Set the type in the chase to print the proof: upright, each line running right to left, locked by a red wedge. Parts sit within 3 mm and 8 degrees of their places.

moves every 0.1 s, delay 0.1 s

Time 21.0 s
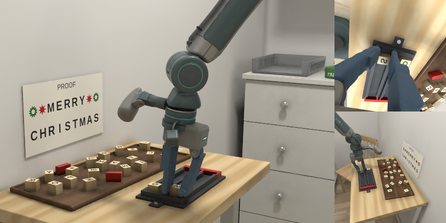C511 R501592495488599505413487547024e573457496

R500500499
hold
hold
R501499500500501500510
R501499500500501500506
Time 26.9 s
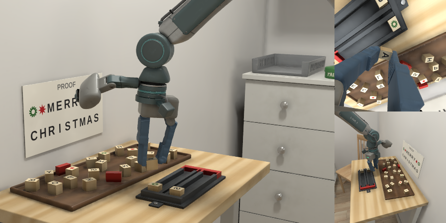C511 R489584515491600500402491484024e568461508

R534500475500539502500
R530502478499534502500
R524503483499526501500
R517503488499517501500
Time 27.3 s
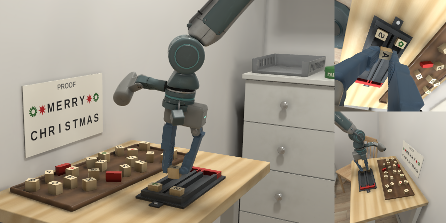C511 R503585505488599505408487536024e577454502

R509502493500510501500
R505500498500504500500
hold
hold
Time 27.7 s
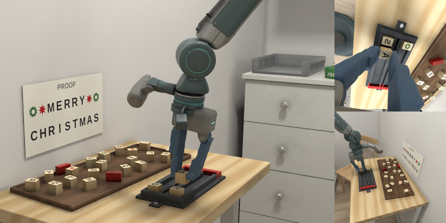C511 R506586502488599506413487548024e579453499

hold
R501505500
R501510500
R501512501
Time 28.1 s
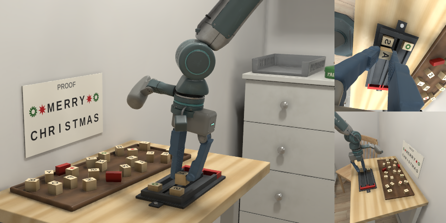C511 R506587503489599506413487548024e579453500

R501510501
R501509500499500501500
R501507500
hold
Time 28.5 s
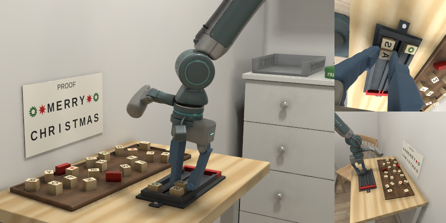C511 R506592503488599505413487548024e576455500

hold
R501500500
hold
R501500500500500500510
R501500500500500500506
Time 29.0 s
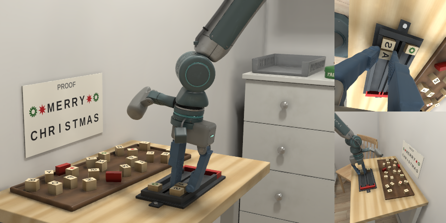C511 R506593503488599505413487548024e575456500

hold
hold
R501498500
R501490500
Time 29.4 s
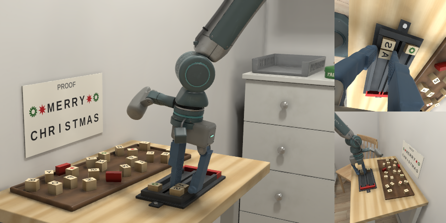C511 R506593503488599505413487548030e575456500

R501481501
R499477504500502500500
R495480507500503500500
R487488515499507499500
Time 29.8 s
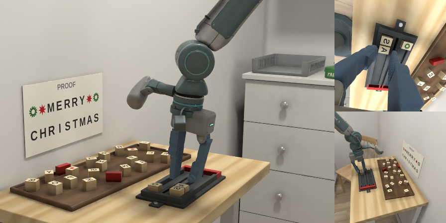C511 R505587503488599505414487548030e579454500

R479495524499511499500
R469499534499515499500
R463499540500518500500
R460500543500520500500
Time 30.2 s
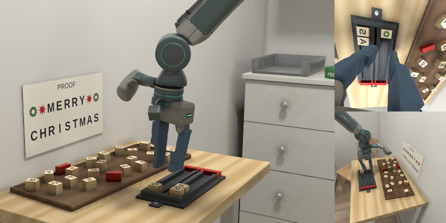C511 R494584514491599506424489564030e574457504

R461501542500520500500
R465502538501518500500
R471503532501515500500
R480504522501510500500
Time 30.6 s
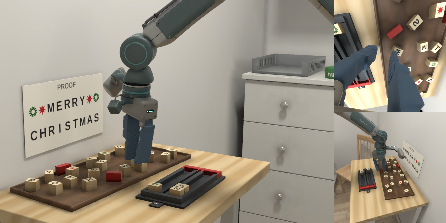C511 R479585529494600507442491581030e562468512

R488504513501506501500
R495501506501503501500
hold
hold
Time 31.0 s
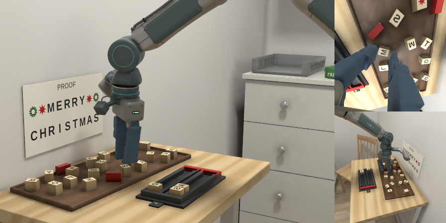C511 R473587536495600508451490587030e557473515

hold
R501504500
R501510500
R502513500
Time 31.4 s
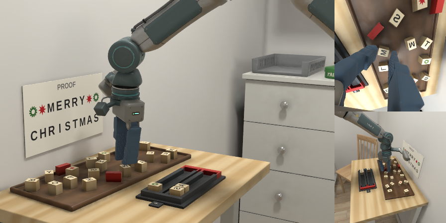C511 R473588536495599509451490586030e556474515

R502511500
R501508500
R501505500
hold
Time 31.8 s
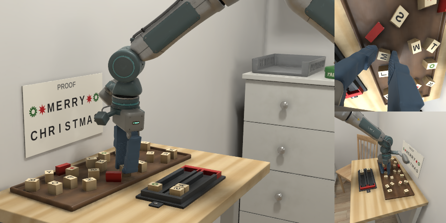C511 R473593536495599509451490586030e555476515

hold
hold
R501498501500500500485
hold
R501499500
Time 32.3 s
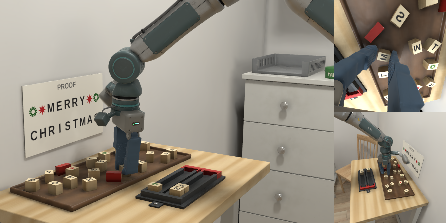C511 R473593536495599509451490586030e554476515

hold
hold
hold
R501494500
R501484500
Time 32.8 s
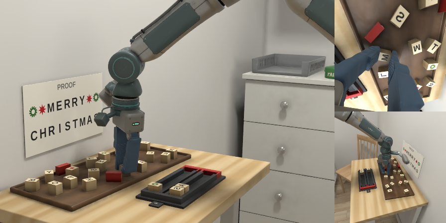C511 R473594536495599509451490586024e554476515

R502477500500498500500
R503476499500495500500
R504483497500488498500
R506490493500478497500
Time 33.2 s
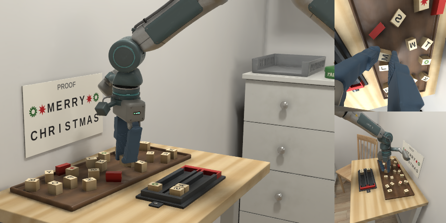C511 R473586536494599509448490585024e557473515

R510497489500467496500
R514498485499458495500
R516498482499452494500
R517499481498449495500
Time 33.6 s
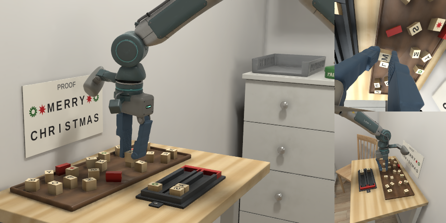C511 R476584532496600507420493560024e559470513

R519500481498449495500
R520499482497449495500
R520499481497449495500
R521499482496449496500
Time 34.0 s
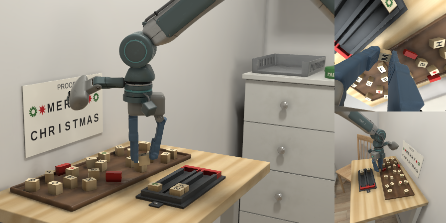C511 R484584523500600504402501481024e562466510

R522498483496448496500
R523498483496448497500
R523498483495449497500
R524499484495449497500
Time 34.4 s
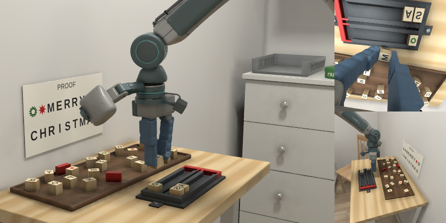C511 R493584516503600501443503418024e567462507

R524499486494449497500
R525498487494449498500
R525498488494449499500
R524499489493449499500
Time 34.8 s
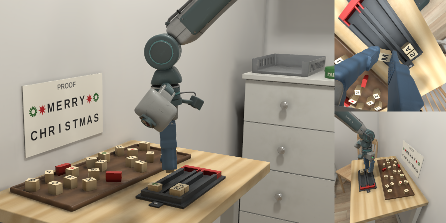C511 R503584509507600497515496401024e571459505

R522500490493452499500
R519502492494458500500
R515503494496468500500
R510503496497479500500
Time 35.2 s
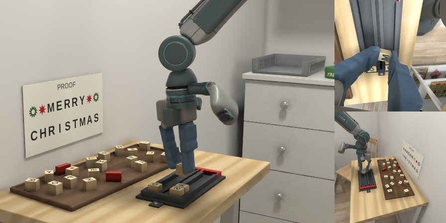C511 R512585505510599494575489434024e575456504

R506502498498488500500
hold
R502499501500499500500
hold
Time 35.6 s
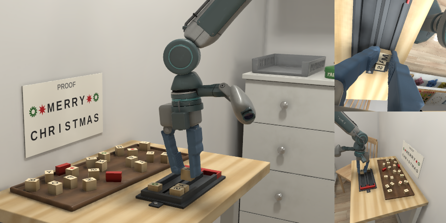C511 R514586504511599493587487452024e576456504

hold
R501505500
R501510500
R501512500
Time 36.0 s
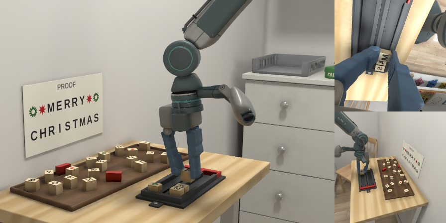C511 R514587504511599493587487452024e575456504

R501510501
R501508501
R501506500
R501503500
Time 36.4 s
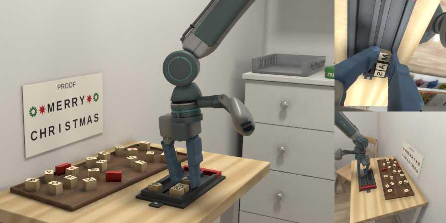C511 R514592504511599493587487452024e572458504

hold
hold
R501500501500499500510
R501500501500499500506
hold
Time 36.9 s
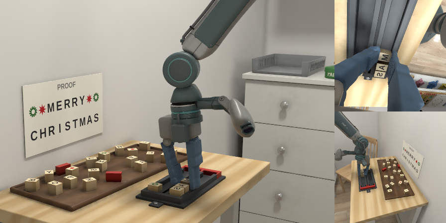C511 R514593504511599494587487453024e571458504

hold
R501494500
R501485500
R500478502
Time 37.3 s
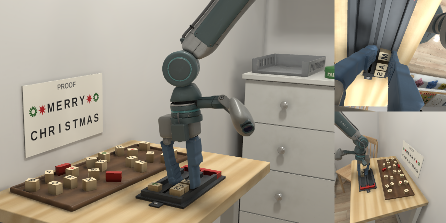C511 R514591504511599493587487453030e572458504

R497478505501498501500
R490485510502495501500
R480493517504491502500
R470498526506487502500
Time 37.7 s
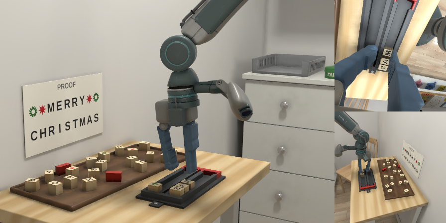C511 R511584507510599496590489457030e575456504

R460499534508482503500
R455500539509480503500
R453500540510479502500
R453499541511479501500
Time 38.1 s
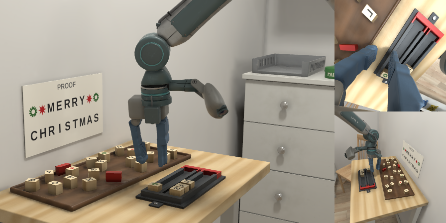C511 R493585521506599509598496481030e567462507

R452498541511479501500
R452498540511479500500
R452499540512479499500
R455500538511481499500
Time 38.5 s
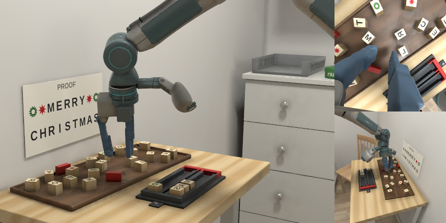C511 R475584536502597523600496508030e556474510

R460500533510483499500
R470500526508487499500
R480501517506491500500
R489501510504495500500
